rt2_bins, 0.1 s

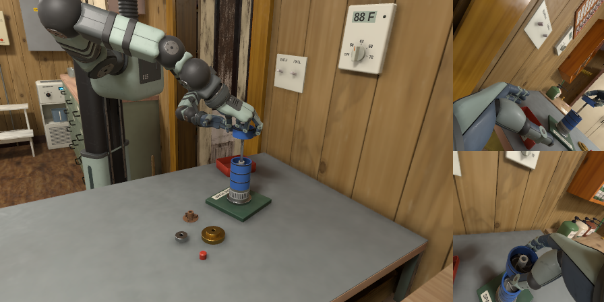R 557 -244 230, -2 50 -87, 100 4 0, 51, tips 12 8 105, 20 72 105, 5 72 105, -8 36 47. L 369 60 132, 40 -92 -3, -92 -40 -1, 80, tips 12 7 104, 18 -86 105, 3 -85 105, -10 -86 102. Base. Camera 752 -984 470, -29 88 -37, 95 32 4

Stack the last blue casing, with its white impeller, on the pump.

0 127 128 127 128 128 128 138 128 128 128 128 128 128 128 128 128 128 128 128 128 128 128 128 128 128 4 128 128 128 128 128 128 128 128 128 128 128 128 128 128 128
